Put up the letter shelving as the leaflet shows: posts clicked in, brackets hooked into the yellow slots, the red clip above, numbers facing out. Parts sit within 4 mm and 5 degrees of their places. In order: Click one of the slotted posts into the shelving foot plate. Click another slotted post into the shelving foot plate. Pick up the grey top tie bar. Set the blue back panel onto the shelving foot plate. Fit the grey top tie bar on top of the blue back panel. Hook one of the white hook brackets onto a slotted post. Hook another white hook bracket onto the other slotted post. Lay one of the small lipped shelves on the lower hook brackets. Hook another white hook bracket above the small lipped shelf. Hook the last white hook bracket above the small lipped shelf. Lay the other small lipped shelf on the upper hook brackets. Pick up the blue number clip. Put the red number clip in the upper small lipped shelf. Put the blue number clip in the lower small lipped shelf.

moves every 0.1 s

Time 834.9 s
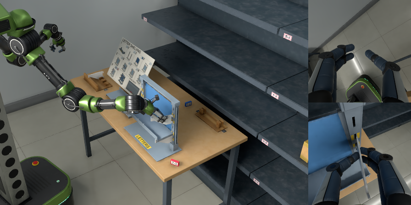C535 R511795640574567509519492402000t500493644i512507646m488507646e395773651 L315821887467584543593537499025t500522646i512480646m488480646e276786790

hold
R499497500500501500500
R500497500500502500500
R501496500
R501497501
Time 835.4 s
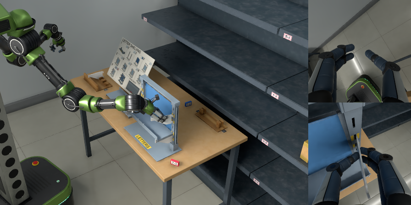C535 R511794640574567508518492402000t500493644i512507646m488507646e395773651 L315821887467584543593537499025t500522646i512480646m488480646e276785790

R502498501
R501498502
hold
R500498501
